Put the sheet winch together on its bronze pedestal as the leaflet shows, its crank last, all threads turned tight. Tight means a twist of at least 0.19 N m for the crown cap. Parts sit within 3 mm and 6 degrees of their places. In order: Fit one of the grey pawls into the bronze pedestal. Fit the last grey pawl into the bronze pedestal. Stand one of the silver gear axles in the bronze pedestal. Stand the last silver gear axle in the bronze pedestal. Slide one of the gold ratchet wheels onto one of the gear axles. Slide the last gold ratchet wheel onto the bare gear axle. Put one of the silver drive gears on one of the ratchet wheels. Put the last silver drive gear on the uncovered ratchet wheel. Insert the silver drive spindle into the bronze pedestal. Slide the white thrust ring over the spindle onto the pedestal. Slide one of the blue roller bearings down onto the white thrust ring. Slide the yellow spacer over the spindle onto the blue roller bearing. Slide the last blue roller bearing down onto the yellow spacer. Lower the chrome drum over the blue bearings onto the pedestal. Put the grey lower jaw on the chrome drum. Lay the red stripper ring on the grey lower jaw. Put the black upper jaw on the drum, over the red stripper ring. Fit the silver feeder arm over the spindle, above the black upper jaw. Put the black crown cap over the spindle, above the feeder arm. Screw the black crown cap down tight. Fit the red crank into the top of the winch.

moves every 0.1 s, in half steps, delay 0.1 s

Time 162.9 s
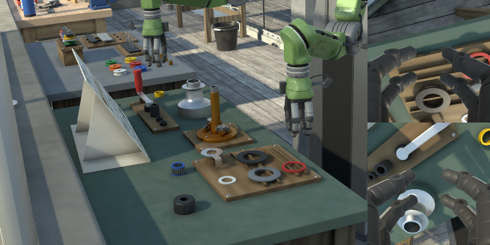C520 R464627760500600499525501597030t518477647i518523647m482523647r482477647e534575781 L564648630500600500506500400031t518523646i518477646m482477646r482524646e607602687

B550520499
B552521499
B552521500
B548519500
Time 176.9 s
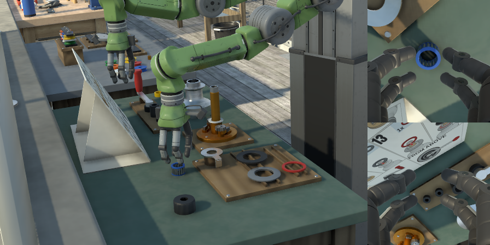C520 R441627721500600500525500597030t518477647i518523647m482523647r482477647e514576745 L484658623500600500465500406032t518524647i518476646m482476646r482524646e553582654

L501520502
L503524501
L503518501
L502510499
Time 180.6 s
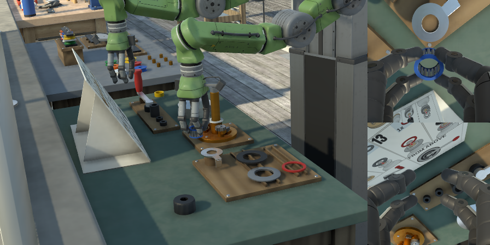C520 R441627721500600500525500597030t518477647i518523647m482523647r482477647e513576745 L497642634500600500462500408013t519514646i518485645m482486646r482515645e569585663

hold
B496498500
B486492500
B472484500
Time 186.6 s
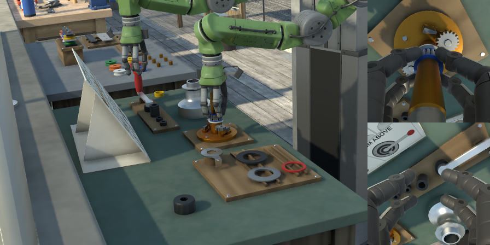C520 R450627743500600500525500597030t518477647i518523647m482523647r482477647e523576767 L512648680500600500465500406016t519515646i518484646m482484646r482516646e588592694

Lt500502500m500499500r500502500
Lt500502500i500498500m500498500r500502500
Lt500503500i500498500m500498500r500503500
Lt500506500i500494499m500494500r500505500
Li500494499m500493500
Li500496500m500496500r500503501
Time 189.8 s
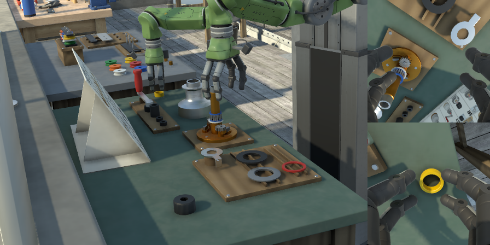C520 R462659800500600500501500600030t518477647i518523647m482523647r482476647e536587781 L520623641500600501431501428088t519552646i518448647m482448647r482551647e584575680

L528560381498536501500
L528572386498534501500
L524570400498530501500
L519560418497526503500
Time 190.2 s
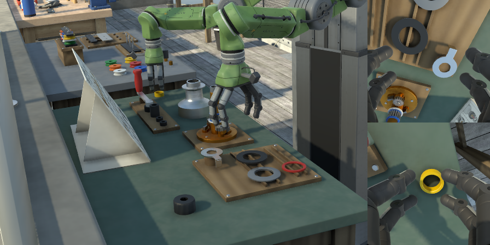C520 R462659800500600500501500600030t518477647i518523647m482523647r482476647e536587781 L525636617501600502416502446088t519552646i518448647m482448647r482551647e581577669

L514542445497518503500
L508526468496510501500
L504510486
hold
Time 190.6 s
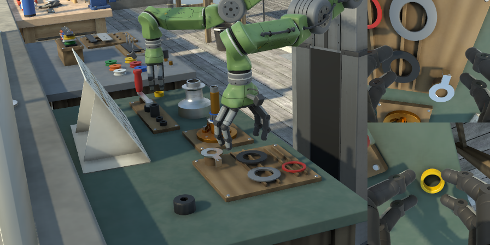C520 R462659800500600500501500600030t518477647i518523647m482523647r482476647e536587781 L527643609500600500411500455088t519552646i518448647m482448647r482551647e580577664

hold
hold
hold
hold
R506504504
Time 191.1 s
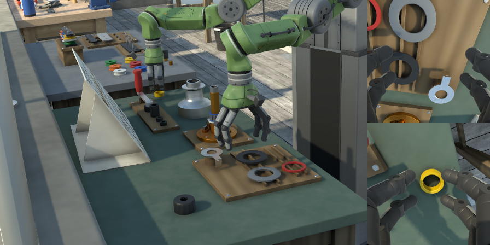C520 R462659800500600500501500600030t518477647i518523647m482523647r482476647e536587781 L527643609500600500411500454088t519552646i518448647m482448647r482551647e580578664

R507508508
R507512508
R503512503500498500500
R503516501
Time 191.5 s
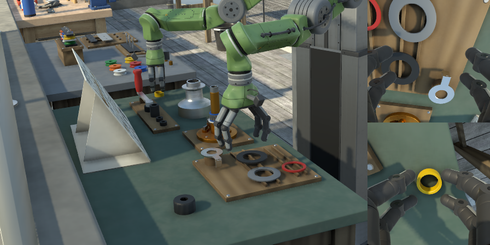C520 R463662801500600500500500600030t518477647i518523647m482523647r482476647e537588781 L527643609500600500411500454088t519552646i518448647m482448647r482551647e581578664

R502520499
R502520499
R502516499
R503508501
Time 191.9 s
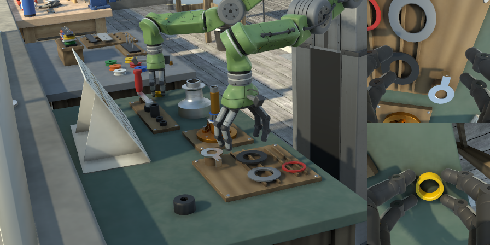C520 R463666801500600500500500600030t518477647i518523647m482523647r482476647e536589781 L527643609500600500411500454088t519552646i518448647m482448647r482551647e580578664

R503504501
hold
Rt500504500i500497500m500497500r500503500
Rt500506500i500495500m500495500r500505500
Rt500506500i500495500r500505500
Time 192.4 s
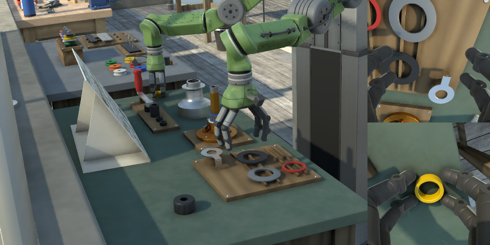C520 R463666801500600500500500600027t518479647i518522647m482522647r482478647e536590781 L527643609500600500411500454088t519552646i518448647m482448647r482551647e580578664

Rt500505500i500495500m500495500r500505500
Ri500495500m500495500r500505500
Rt500506498i500493498m500493498r500507498
Rt500510495i500487494m500486494r500514494
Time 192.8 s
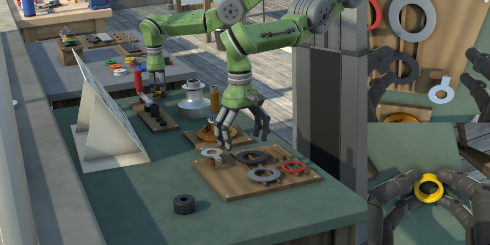C520 R463666801500600500500500600016t518484647i518516647m482517647r482483647e536590781 L527643609500600500411500454088t519552646i518448647m482448647r482551647e580578664

Rt500513494i500482492m500482492r500518492
Ri500484493
Rt499507497i500490496m500489496r500511496
hold
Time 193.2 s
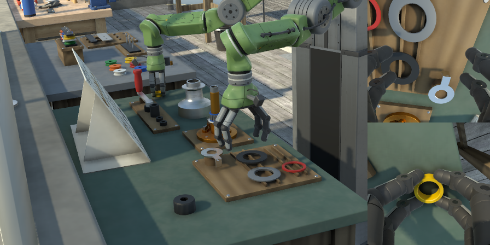C520 R463667801500600500500500600011t519487646i518514645m482514645r482486645e536590781 L527643609500600500411500454088t519552646i518448647m482448647r482551647e580578664

hold
R502492499
R503484497
R505472482500502500500
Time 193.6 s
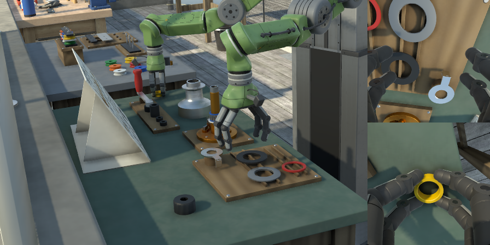C520 R463666801500600500500500600011t519487646i518514645m482515646r482485646e537589781 L527643609500600500411500454088t519552646i518448647m482448647r482551647e580578664

R509460463
R513446437500502500500
R517438417500504500500t500508497i500489496m500488495r500512495
R520432394t500509496i500487494m500486494r500514494
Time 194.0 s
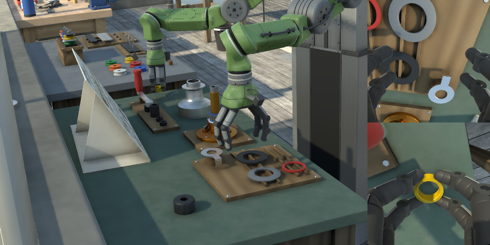C520 R464657791500600501502499600011t519487646i518514645m482515646r482485646e541587778 L527643609500600500411500454088t519552646i518448647m482448647r482551647e580578664

R525430382497504499500t499511495i500485493m500484493r500516493
R529430377497504499500i500484493r500517493
R532430378497506499500 L503498501
R534430379
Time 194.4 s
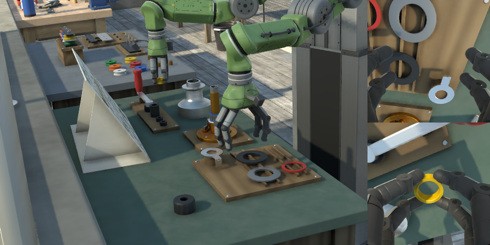C520 R469642767500600501505499600010t519487645i518513645m482514645r482486645e546583776 L527643609500600500411500454088t519552646i518448647m482448647r482551647e580578664

R537430381497506499500e496490487
R541430381e488496483
R544430385499506498500e482498478 Le499496498
R549432385e481492473
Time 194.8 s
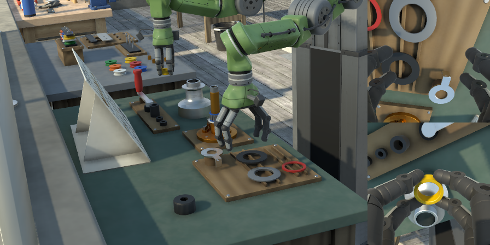C520 R477628742500600501508499600010t519487645i518513645m482514645r482486645e545582773 L527642609500600500411500454088t519552646i518448647m482448647r482551647e581578664

R551436386497504499500e481480468 Le499498498
R558446388497506499500
R561458392
R566472394497504499500
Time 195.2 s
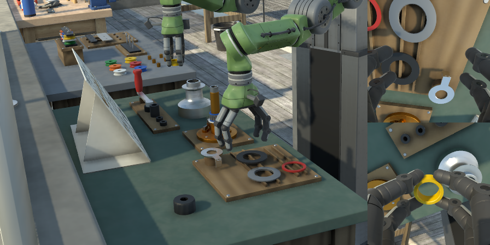C520 R487616719499600501512499599010t519487645i518513645m482514645r482486645e542577766 L527642608500600500411500454088t519552646i518448647m482448647r482551647e581578664

R567484396497506499500
R571496395
R572506399499504498500e495504445
R566518411499504498500e500502449
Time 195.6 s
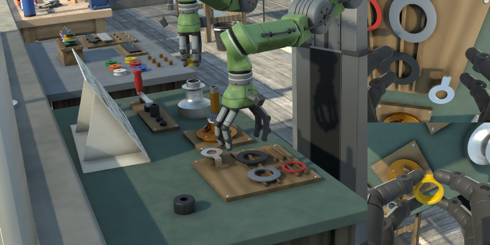C520 R501614697500600501515499599010t519487645i518513645m482514645r482486645e541577756 L527642608500600500411500454088t519552646i518448647m482448647r482551647e581578664

R557528424498504501500e503502459
R545534443e505506471
R530534463497502499500e503516478 Le497498499
R515526482497502499500
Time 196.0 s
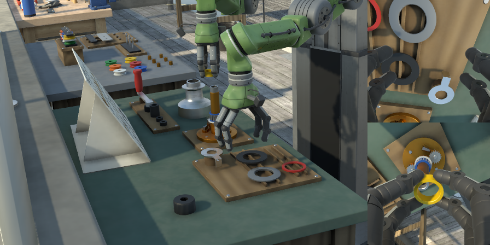C520 R512620682500600501517499599010t519487645i518513645m482514645r482486645e541578749 L527643608500600500411500454088t519552646i518448647m482448647r482551647e581578664

R504516494
Rt499507497i501491497m501490496r501510496
Rt499507498i501491497m501490496r501510496
Ri501491497m501490496r501511496
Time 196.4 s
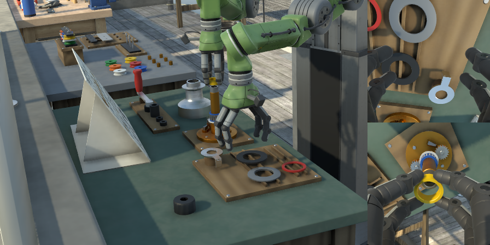C520 R513623680500600500518500598011t519487645i518514645m482514645r482486645e542580749 L527643608500600500411500454088t519552646i518448647m482448647r482551647e581578664

Ri501490496m501490496r501511496
hold
hold
R499500504
Rt499507497i501490496m501490496r501511496
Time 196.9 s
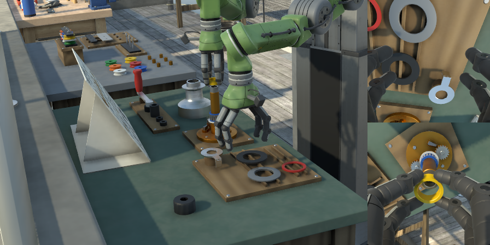C520 R513623680500600500518500598011t519487646i518514645m482514645r482486645e542580749 L527643608500600500411500454088t519552646i518448647m482448647r482551647e581578664

Ri501490496m501490496r501511496
Ri501490496m501490496r501511496
Ri501490496m501490496r501511496
Ri501490496m501490496r501511496
R501504504i501490496m501490496r501511496
R499512504i501490496m501490496r501511496
R499522504i501490497m501490497r501511496
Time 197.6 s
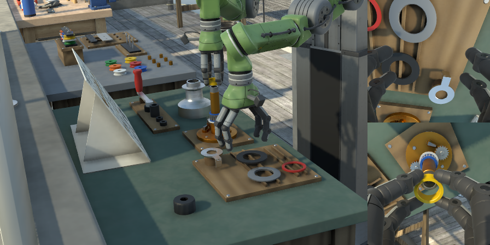C520 R513623680500600500518500598011t519487646i518514645m482514645r482486645e542580749 L527643608500600500411500454088t519552646i518448647m482448647r482551647e581578664

R501528502i502490497m502490497r502511496
R501538502i502490496m502490496r502511496
R501552502i502490496m502489496r502510496
R501564504i502490496m502489496r502510496
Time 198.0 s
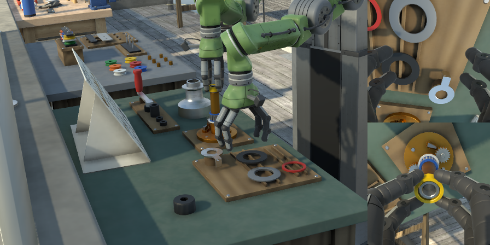C520 R512631680500600501518499598011t519487646i518514646m482514646r482486645e542585750 L527643608500600500411500454088t519552646i518448647m482448647r482551647e581578664

R501564502i502490496m502489496r502510496
R501554502t499509496i502488495m502487495r502512495
R501538504t499510496i502486494m502485494r502514494
R503522503t499508496i502488495m502487495r502512495
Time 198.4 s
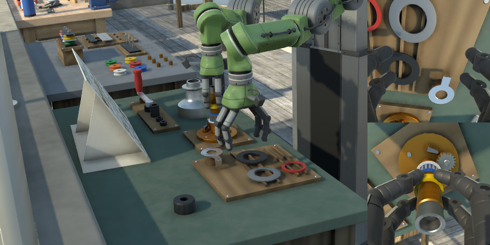C520 R512643680500600501518499598011t519487646i518514646m482514645r482486645e542590751 L527643608500600500411500454088t519552646i518448647m482448647r482551647e581578664

Rt498507497i502490496m502490496r502510496
R501500502i502490496m502490496r502510496
Ri502490496m502490496r502510496
Ri502490496m502489496r502510496
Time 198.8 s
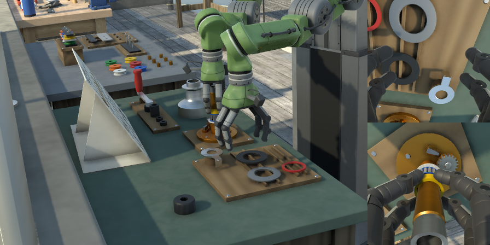C520 R512645680500600500518500598011t519487646i518514646m482514646r482486645e542590751 L527643608500600500411500454088t519552646i518448647m482448647r482551647e581578664

Rt500504498i501495498m501494498r501505498
Rt501500500i500499500m500499500r500501500
Rt500499500i500501500m500501500r500499500
Rt499498500i500502500m500502500r500499500
Rt499498500i500502500m500502500r500498500
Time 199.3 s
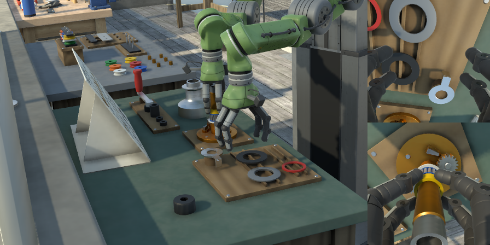C520 R512645680500600500518500598014t519485646i518515646m482516646r482484646e542590751 L527643608500600500411500454088t519552646i518448647m482448647r482551647e581578664

Rt500498500i500502500m500503500r500498500
Rt500493500i500506500m500507500r500493500
Rt500492500i500506500m500507500r500493500
Rt500495500m500504500r500496500
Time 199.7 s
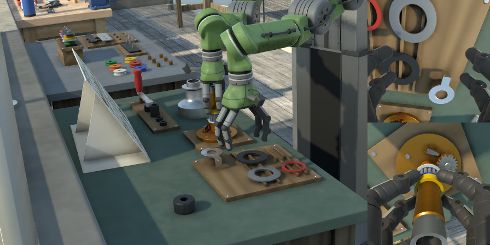C520 R512645680500600500518500598024t519480646i518520646m482521646r482480646e542590751 L527643608500600500411500454088t519552646i518448647m482448647r482551647e581578664

hold
hold
Rr500500501
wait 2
R501492502m500500501
R501486502
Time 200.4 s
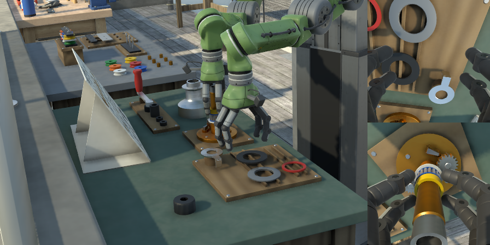C520 R512645680500600500518500598030t519477646i518523646m482524646r482477647e542590751 L527643608500600500411500454088t519552646i518448647m482448647r482551647e581578664

R501474502
R501462502
R501446502
R501438504
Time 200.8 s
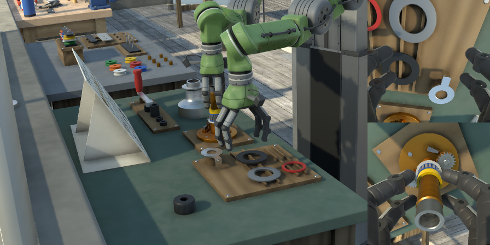C520 R512637680500600500518500598030t519477646i518523646m482524647r482477647e542587751 L527643608500600500411500454088t519552646i518448647m482448647r482551647e581578664

R501436504
R501440502t500499501i500501501r500499500
R497448503
R487462506i500501500
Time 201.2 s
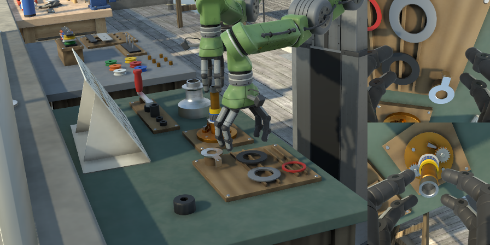C520 R512625681500600500518500598032t519476647i518524647m482524647r482476647e542582749 L527643608500600500411500454088t519552646i518448647m482448647r482551647e581578664

R468476512500498500500
R445486518500496500500
R420494526500494500500
R400498535500492500500
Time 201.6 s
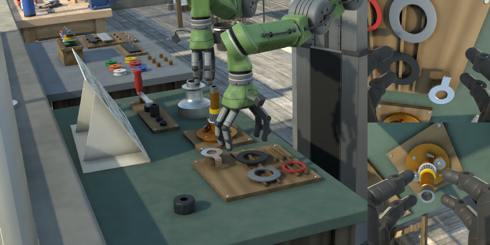C520 R502622684500600500515500599033t519476647i518524646m482524647r482476647e538579749 L527643608500600500411500454088t519552646i518448647m482448647r482551647e581578664

R387498541500492500500
R386498544501492502500
R386498550501492502500
R391500553501492502500
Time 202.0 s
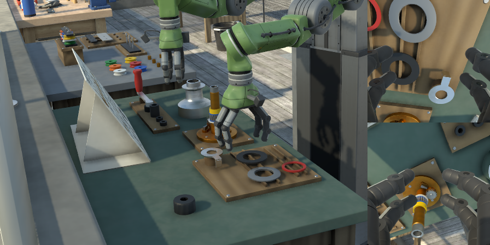C520 R478622693501600500509500600033t519476647i518524646m482524647r482476647e528576749 L527643608500600500411500454088t519552646i518448647m482448647r482551647e581578664

R393498558499492503500
R398498563499492503500
R406498567501492502500
R408498572501490502500
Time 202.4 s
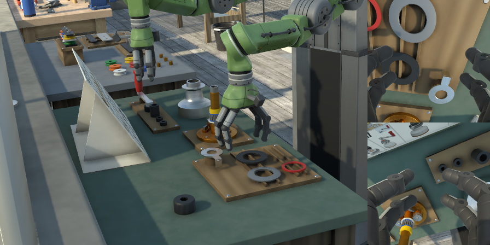C520 R456622706501600500504500600033t519476647i518524646m482524647r482476647e517573751 L527643608500600500411500454088t519552646i518448647m482448647r482551647e581578664

R416498578501490502500
R420498583501492502500
R428500589501492502500
R432500596499492503500
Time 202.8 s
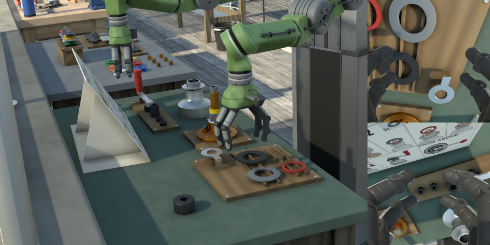C520 R439622723501600500497500600033t519476647i518524646m482524647r482476647e508570755 L527643609500600500411500454088t519552646i518448647m482448647r482551647e581578665

R439506602501492502500
R443512603500492500500
R447528608500492500500
R451540613501492502500
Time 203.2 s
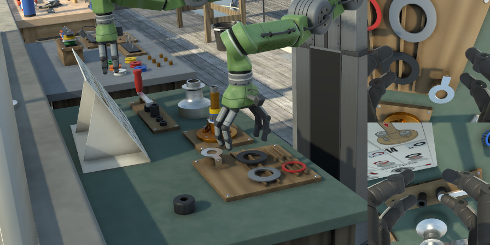C520 R427625744501600499491501600033t519476647i518524646m482524647r482476647e501569764 L527642609500600500411500454088t519552646i518448647m482448647r482551647e581578665

R454556616501492502500
R460564614501492502500
R466568602501492502500
R473570585501494502500
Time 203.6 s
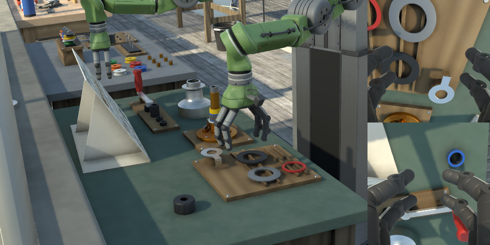C520 R418638768501600499485501599033t519476647i518524646m482524647r482476647e494571773 L527642609500600500411500454088t519552646i518448647m482448647r482551647e581578664

R481570559
R491566537501498504500
R499558515e487506504
R503546503e489502499
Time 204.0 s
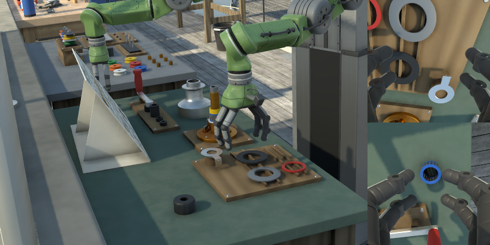C520 R415652777501600500483501599033t519476647i518524646m482524647r482476647e490573777 L527642609500600500411500454088t519552646i518448647m482448647r482551647e581578664

R503530497501500502500e491504497 Le497498497
R503518497
R502506499
hold
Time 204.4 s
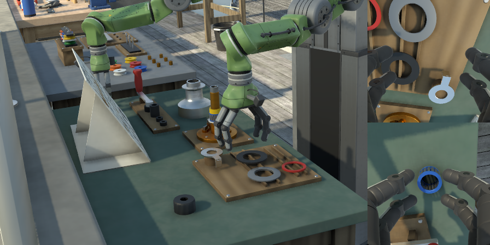C520 R414657777500600500483500599033t519476647i518524646m482524647r482476647e489573777 L527642609500600500411500454088t519552646i518448647m482448647r482551647e581578665

hold
hold
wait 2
R506496498
R505496496
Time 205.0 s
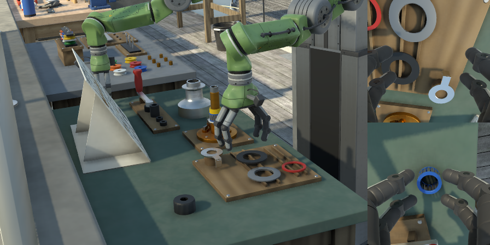C520 R415657777500600500483500599033t519476647i518524646m482524647r482476647e490574777 L527642609500600500411500454088t519552646i518448647m482448647r482551647e581578664

hold
R504496499
hold
hold
